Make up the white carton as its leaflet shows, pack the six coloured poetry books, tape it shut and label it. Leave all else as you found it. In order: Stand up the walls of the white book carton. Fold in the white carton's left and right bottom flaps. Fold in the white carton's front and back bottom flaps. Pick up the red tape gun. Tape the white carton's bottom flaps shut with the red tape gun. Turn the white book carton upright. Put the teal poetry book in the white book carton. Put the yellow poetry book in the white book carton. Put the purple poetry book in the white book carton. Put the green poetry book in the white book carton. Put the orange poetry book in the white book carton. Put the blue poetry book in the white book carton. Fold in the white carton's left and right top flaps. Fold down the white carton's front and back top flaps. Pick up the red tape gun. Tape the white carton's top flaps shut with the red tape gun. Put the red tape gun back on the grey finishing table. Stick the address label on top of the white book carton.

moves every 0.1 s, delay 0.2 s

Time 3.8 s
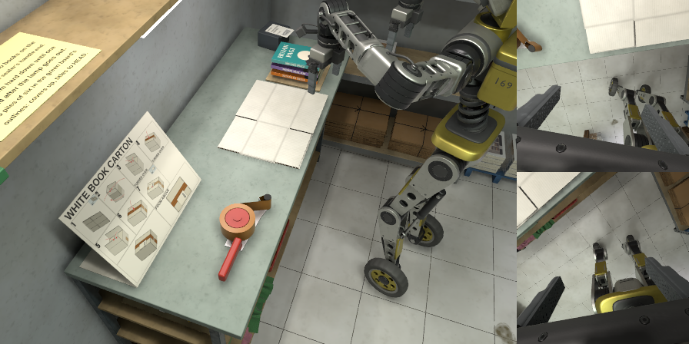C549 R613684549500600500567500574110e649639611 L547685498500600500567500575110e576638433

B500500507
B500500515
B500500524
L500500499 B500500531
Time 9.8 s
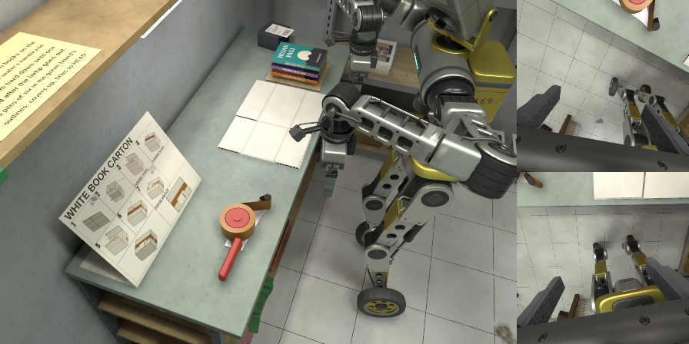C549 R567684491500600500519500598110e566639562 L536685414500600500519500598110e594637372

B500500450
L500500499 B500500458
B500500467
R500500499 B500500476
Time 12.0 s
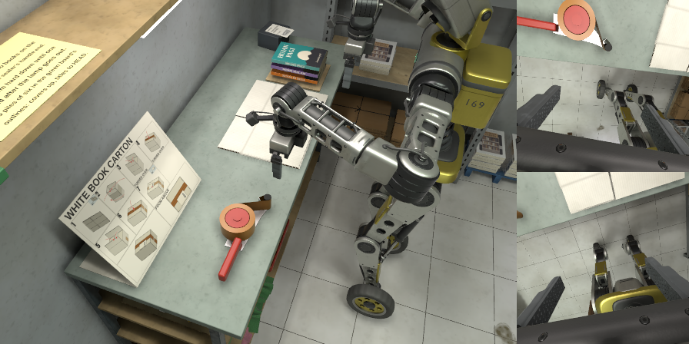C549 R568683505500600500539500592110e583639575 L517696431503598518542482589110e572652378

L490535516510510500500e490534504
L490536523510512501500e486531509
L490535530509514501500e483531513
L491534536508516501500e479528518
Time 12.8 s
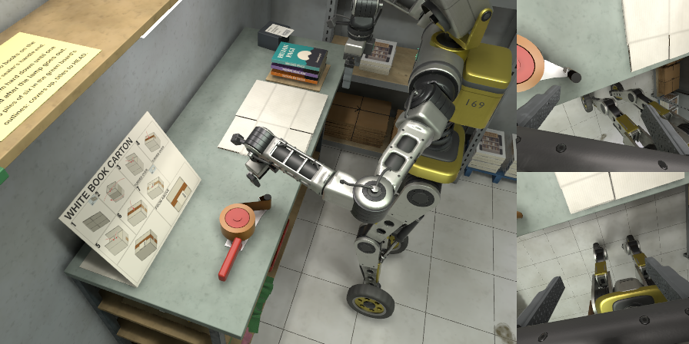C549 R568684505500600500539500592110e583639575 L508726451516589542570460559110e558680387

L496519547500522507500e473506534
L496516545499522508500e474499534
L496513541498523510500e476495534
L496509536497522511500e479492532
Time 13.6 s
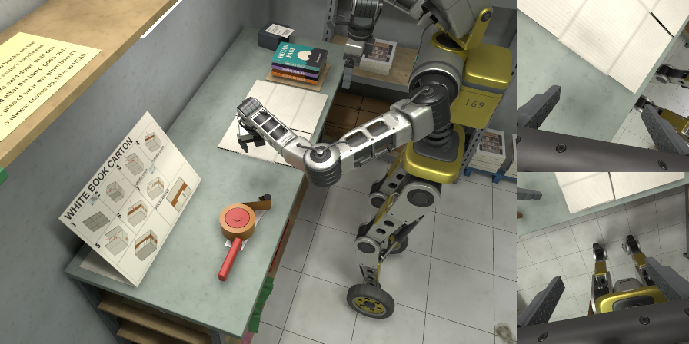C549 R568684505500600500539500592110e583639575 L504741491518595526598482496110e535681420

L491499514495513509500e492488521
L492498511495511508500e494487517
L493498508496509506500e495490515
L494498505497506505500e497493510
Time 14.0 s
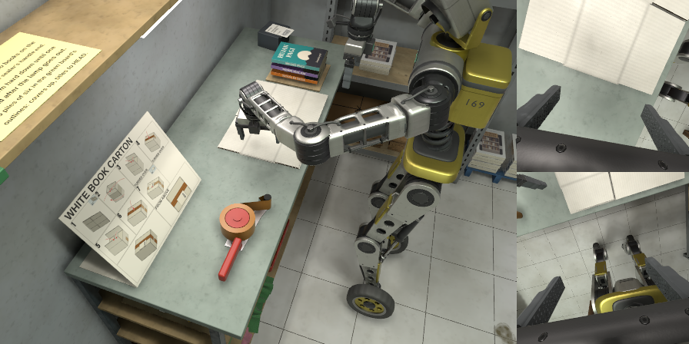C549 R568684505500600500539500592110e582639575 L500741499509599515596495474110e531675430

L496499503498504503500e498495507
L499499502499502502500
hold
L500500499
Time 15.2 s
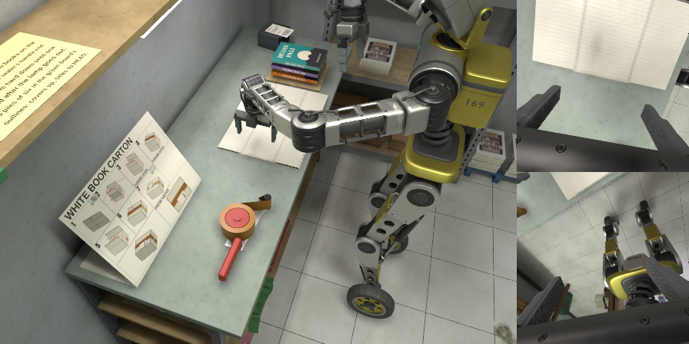C549 R571679520514592463565520573110e599655603 L498740501503599510594500465110e530672433

R509503545477529483500e571526535
R507503540478529484497
R500501533478530486500
R491499528478531488500
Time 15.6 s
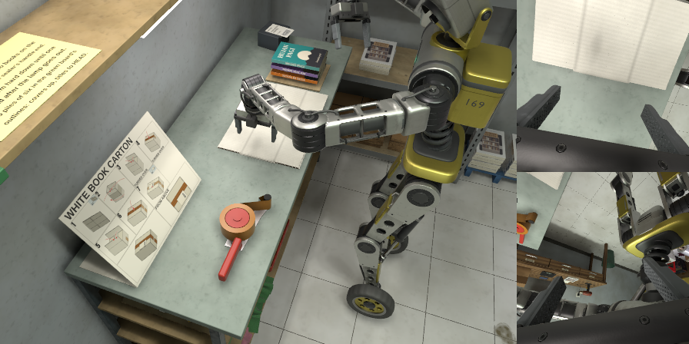C549 R575679540510567426593519530105e630667619 L498740501503599510594500465110e530672433

R480495527478531490500
R470492527477532493497
R461491530477533495500
R456490536478533497500
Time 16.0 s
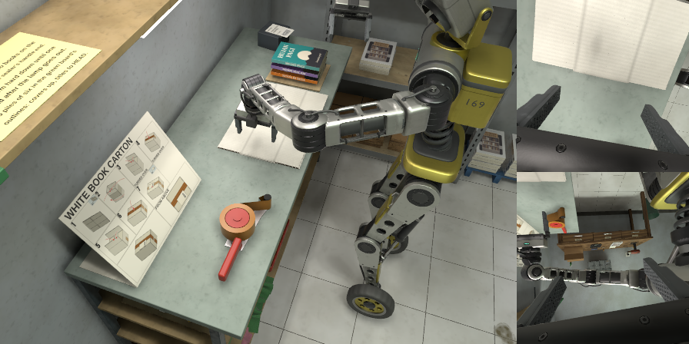C549 R571678551483541411599506485105e648670621 L498740501503599510594500465110e530672433

R453491544479534498500
R451493550480535498500
R453496557480535497500
R456500562480535496496
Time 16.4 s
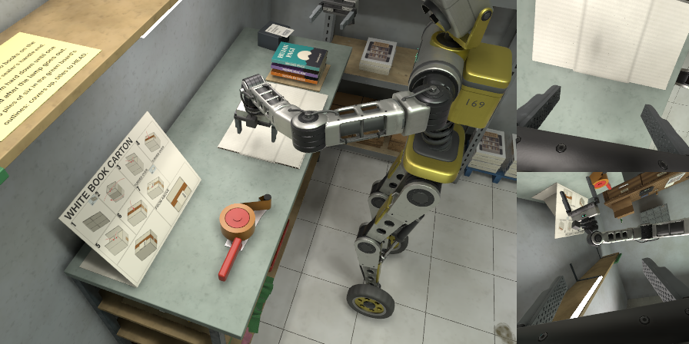C549 R552674568440513421578487439102e657671620 L498740501503599510594500465110e530672433

R460505567481535496500
R465510569481535495497
R470516569480535493500
R476521567480535491500
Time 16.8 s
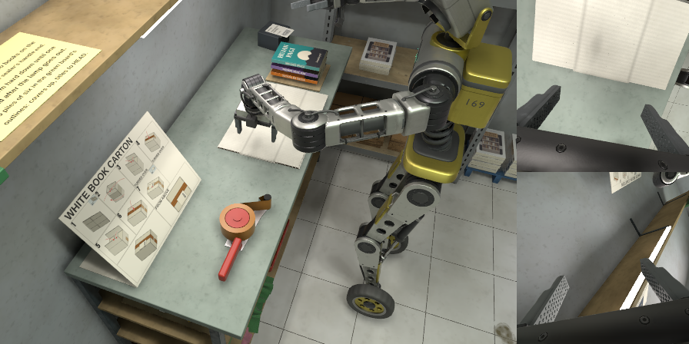C549 R533675595408500461536461415098e656674620 L498740501503599510594500465110e530672433

R482526561479533489500e481500501
R488531555479532487497
R493536546479531485500
R497538536478529483500
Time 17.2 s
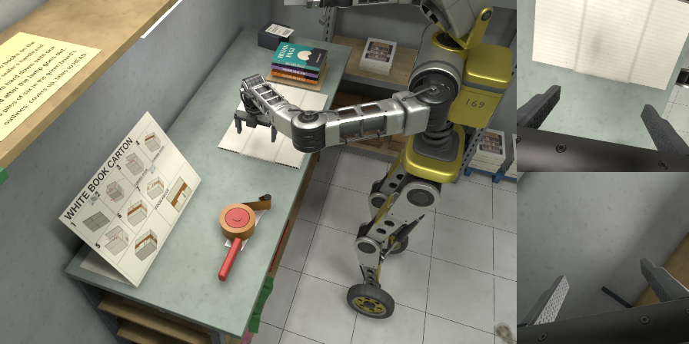C549 R522686629402512517479431430095e647676620 L498740501503599510594500465110e530672433

R502542522477527481500
R506545509476525479500
R509547494476523477500
R513546480476521475497
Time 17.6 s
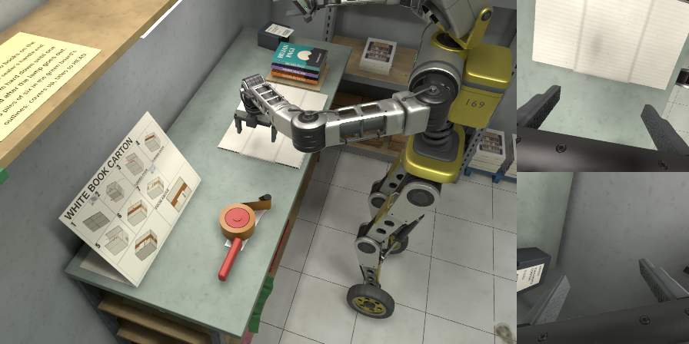C549 R522702642421543544442425468095e638676620 L498740501503599510594500465110e530672433

R517540466476517472500
R521529454477514470496 L500501500500500500495
R525511444478511468500 L500508500
R527500442479507469500e465493484 L500517500500500499495
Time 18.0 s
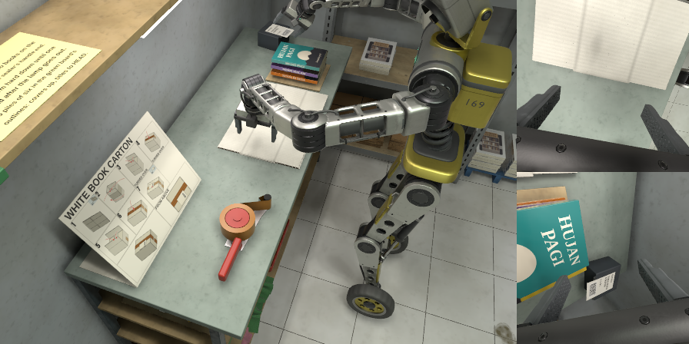C549 R529723632466586537412457520090e618677614 L498740501503599510594500465110e530672433

R519520459486503479500e479502488 L500520500
R509548482494501490500 L500520500500500500495
R503559495 L500519501
R501553499499500499500 L500520500500500500495
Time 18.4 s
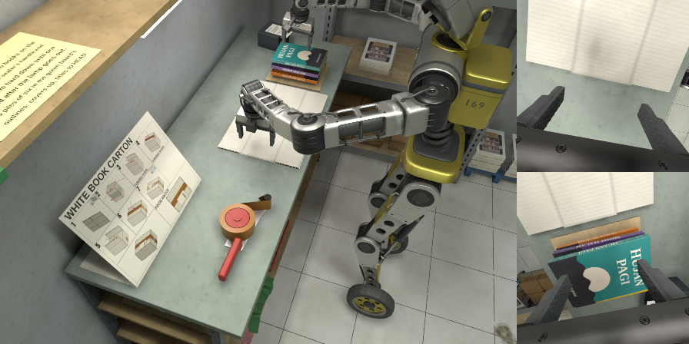C549 R538732611503599514406498535090e608679609 L498747501504599510594499465095e530676434

R500544500500500500500 L500520500
R501538501 L500519499
R501525502 L500511501
hold
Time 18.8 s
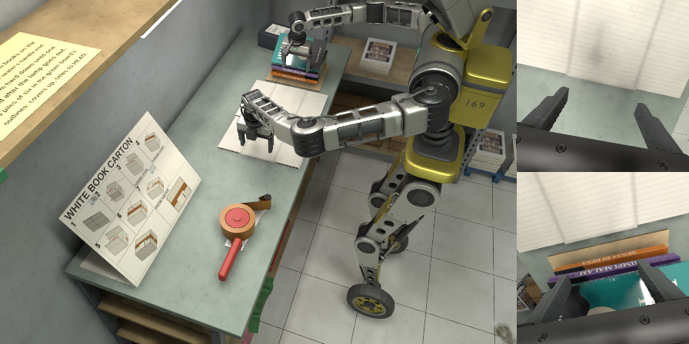C549 R538751610505599513406500535090e607686606 L498755500504599510594499466090e531680436

hold
hold
hold
hold
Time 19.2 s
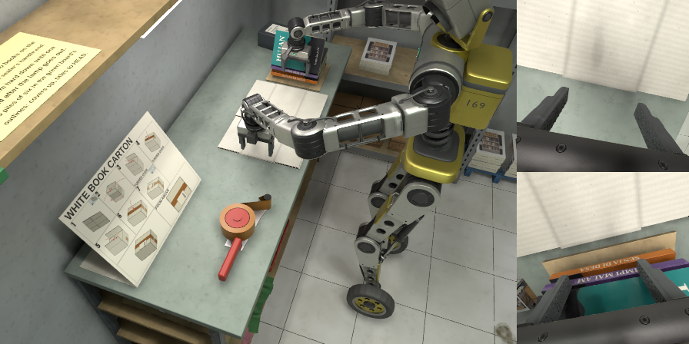C549 R539754610506599514407500535090e606688605 L498758500504599510594500465090e531681436

hold
L498501502
hold
hold
hold
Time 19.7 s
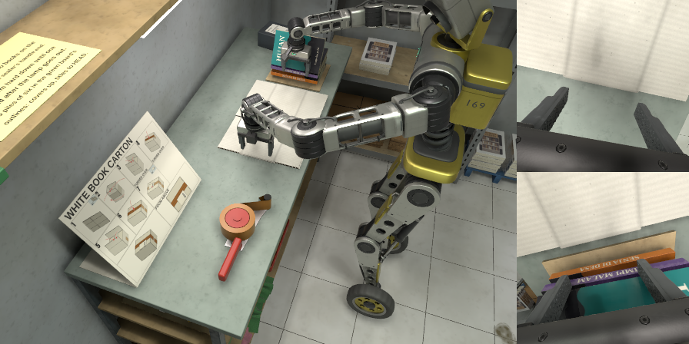C549 R538754610506599515407500536090e606688605 L498758501504599510594500465090e531681437

R501508501
R501503501
R501500500
R501497500
R500495499
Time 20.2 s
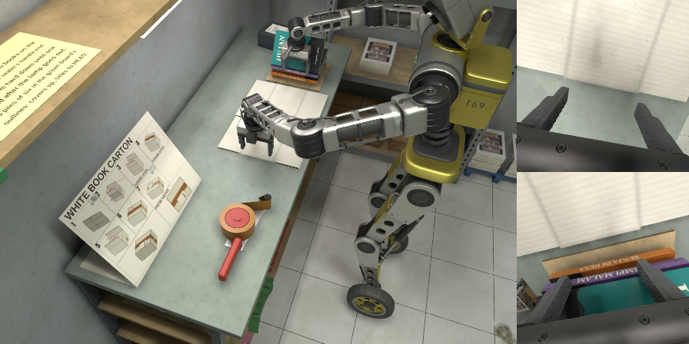C549 R539754611505599514407500536090e607688605 L498758501504599510594500465090e531681437

R499491500
R499490500
R500491500
R500492500
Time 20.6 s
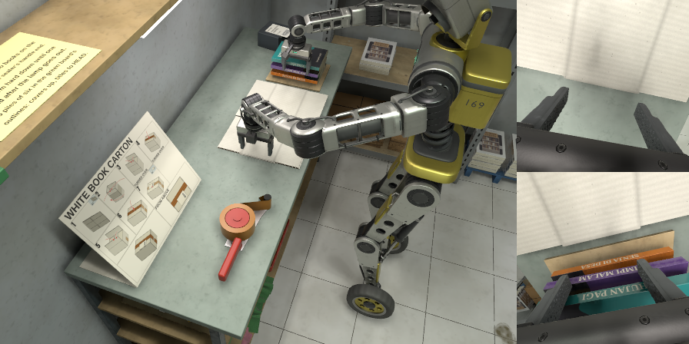C549 R539751610505599514406500535090e607686606 L498758501504599510594500465090e531681437

R500492500 L500500500
R500493499
R500493500
R500492500
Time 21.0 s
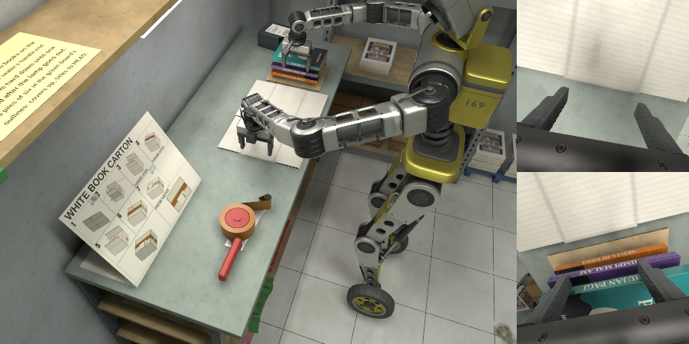C549 R539748610505599514406500535090e608685607 L498758501504599510594500465090e531681437

R499492499
R499491497
R498491495
R499495496
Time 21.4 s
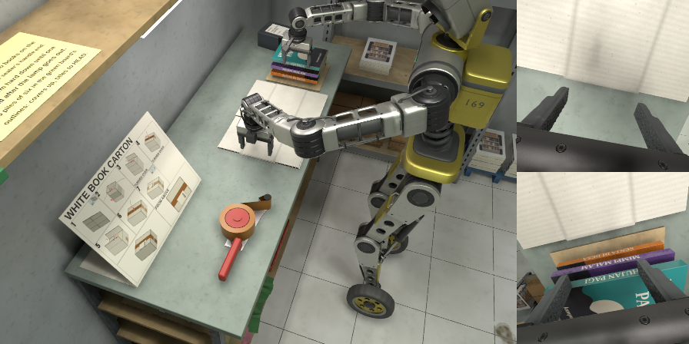C549 R539744610505599514406500535090e608684607 L498758501504599510594500465090e531681437

hold
R500500500
hold
R499504500 L499501499
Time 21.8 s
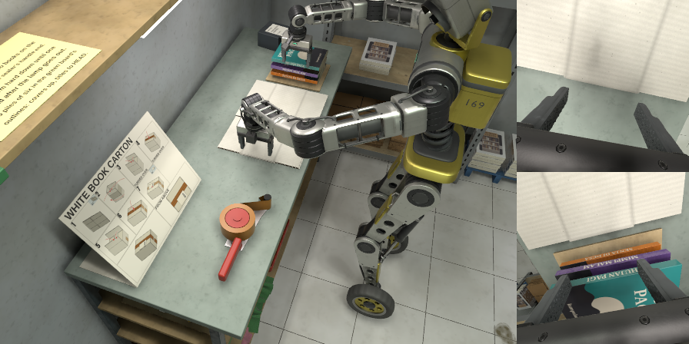C549 R538742609505599514406500535090e607683607 L498758501504599510594500465090e531681437

R496525500 L496503492
R495547499e491516488 L493506487
R497551499500499500500 L494517491
R499544499 L498526498
R500534499500500500500 L501526501e502510509
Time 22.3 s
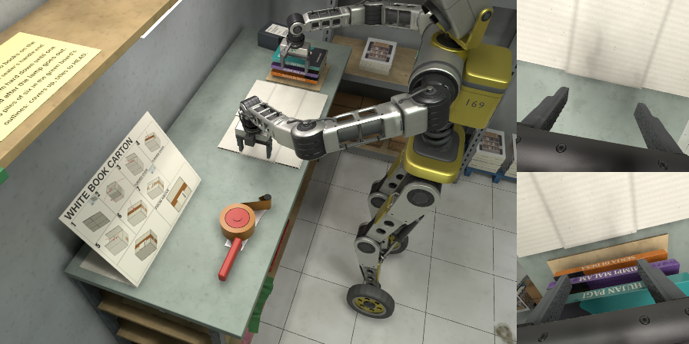C549 R537753608505599513406500535090e605687604 L496759498504599510594500465090e531682435

R499523499 L501520502
R498512496 L500511501
R497505492 L501505501
R497503492 L501502502
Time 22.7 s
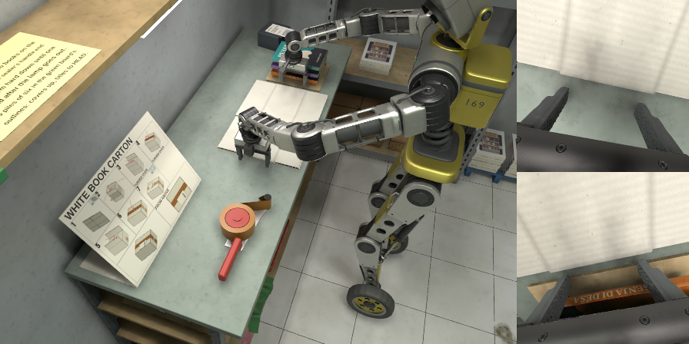C549 R536768608505599513406500534090e603693599 L496770498504599510594500465090e532686439

R498504493 L501501503
R496503489
R494501484 L501501502
R492500480 L501501502
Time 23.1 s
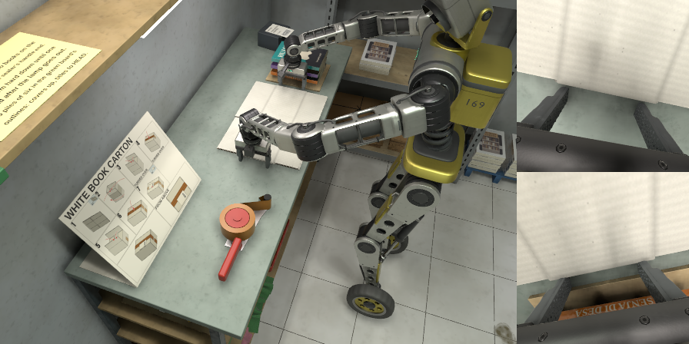C549 R535770605505599514406500534090e601695597 L496771498504599510594500466090e533687439

R491499476
R491497476
R492493479 L505501511
R492485481497499501500
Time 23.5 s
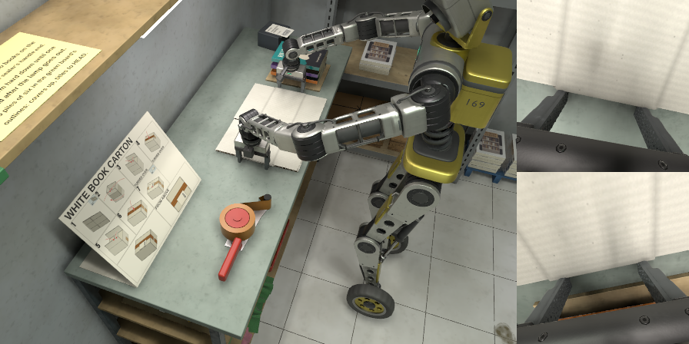C549 R534770601507598517406500535090e599695595 L495771496503600507594500466090e533687439

R492479483497499501500
R493475484497499501500
R494472487498499501500
R495470488499500501500e498485506
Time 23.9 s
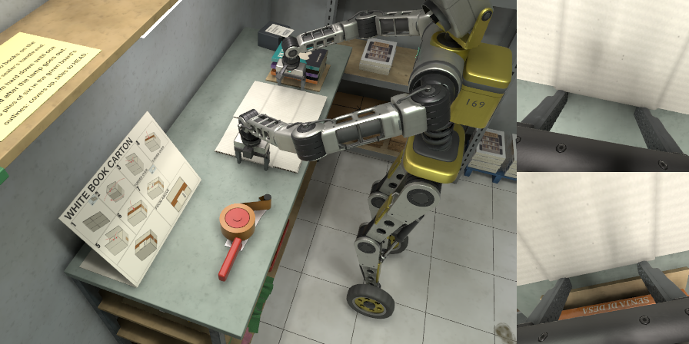C549 R534764600507598519406500535090e599692597 L495771495502600506594500466090e533687439

R495467488500500500500 L506501513505500498500
R494466484500499500500 L506501512508500497500
R492465479501500500500 L505500509512500496500
R490465473502500500500 L504500508514500495500
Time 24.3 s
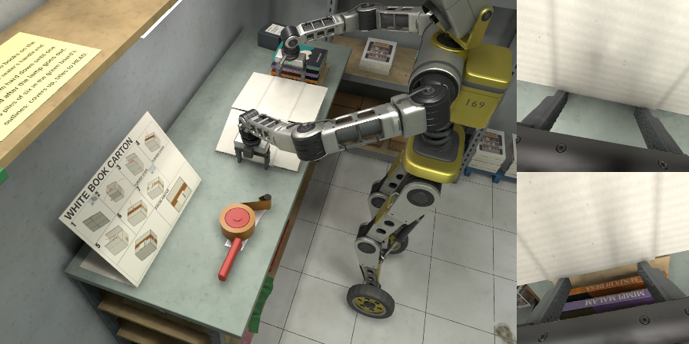C549 R533752598508598521406500535090e599687599 L495771496503600508594500466090e533687439

R489467469502500499500 L503500507515500494500
R487472465502500499500 L503500507515500495500
R486477462503500499500 L503500506514500495500
R485481459503500499500 L503500506514500495500
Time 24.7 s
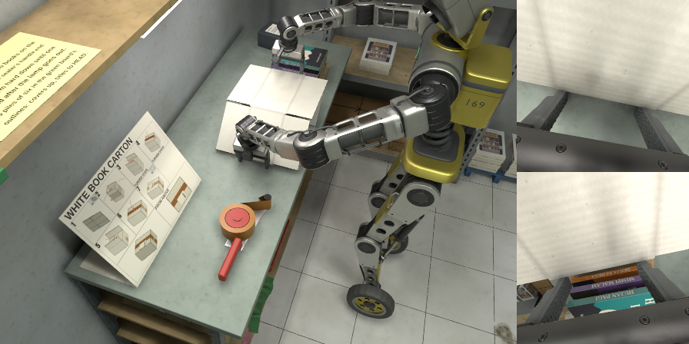C549 R529737589509596525406500535090e593681596 L496770497509597524594500466090e534689434

R485487457502500499500 L502500506514500495500
R484493456502500500500 L502500506514501495500
R484498456502500500500 L502500505513500495500
R485502459 L502500505512500496500
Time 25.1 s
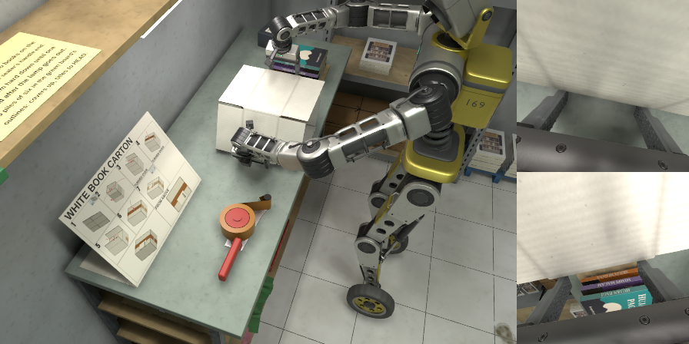C549 R522727570512595530406501534090e581676580 L496770498516588544594500466090e537694429

R488504466 L502501504510500496500
R492504477 L502501503507500497500
R496502490500500500500 L502501503505500498500
R505499515e505498517
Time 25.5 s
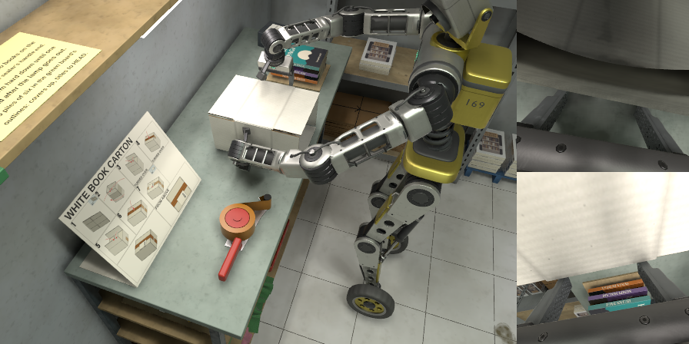C549 R517727554512594532406500534090e576676565 L496770498521579557594500466090e539698429

R514497540e514499543
R520503560497500501500e524505558
R523513567494500502500e533509561
R522526563494500502500
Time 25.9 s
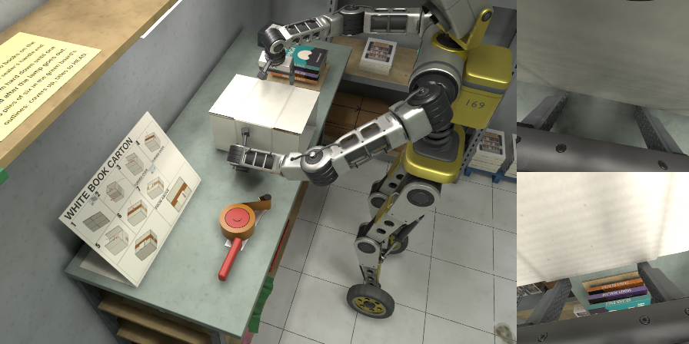C549 R520727564511594532406500534090e581676580 L496769499522577560594500466090e539698429

R519531554495500502500
R515520541497500501500 L501501502501501499500
R510504529499500500500
R505497515
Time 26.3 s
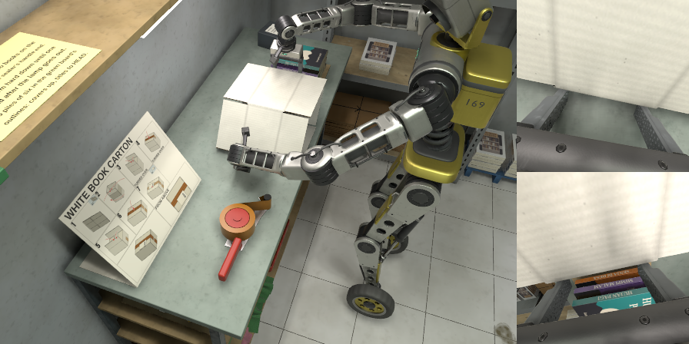C549 R530738590508597524406500534090e595682598 L496769499522577560594500466090e539699429

L501501501500500500500
R500500500
hold
hold
